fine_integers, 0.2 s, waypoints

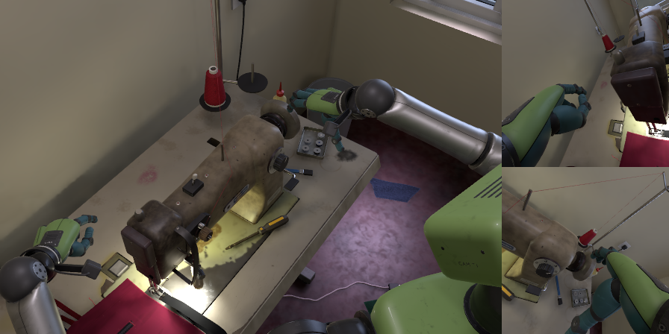R 650 34 1042, 16 0 -99, 82 56 13, 96, tips 15 -27 113, 21 122 112, 4 125 111, -13 126 109, -29 119 91. L 445 557 996, 25 -13 -96, -95 15 -27, 0, tips 33 -78 95, 29 -110 122, 6 -40 64, -10 -37 59, -22 -37 54. Camera -173 336 1908, 64 -12 -76, -18 -98 1
64953,3430,104157,14133,26450,1132,9600,1523,-2707,11304,2082,12242,11220,391,12522,11149,-1254,12569,10894,-2864,11876,9060,44519,55672,99603,-19439,22920,-4051,0,3269,-7772,9481,2904,-11022,12171,554,-3998,6406,-960,-3749,5884,-2177,-3724,5439

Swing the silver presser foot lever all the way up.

68082,3884,103157,13528,26389,1490,9600,1524,-2845,11267,2082,12242,11339,390,12457,11303,-1258,12502,10921,-2884,11972,8913,44697,56656,96603,-17585,23882,-4905,0,3307,-7916,9445,2908,-11018,12174,554,-3999,6417,-937,-3676,5925,-2169,-3717,5504
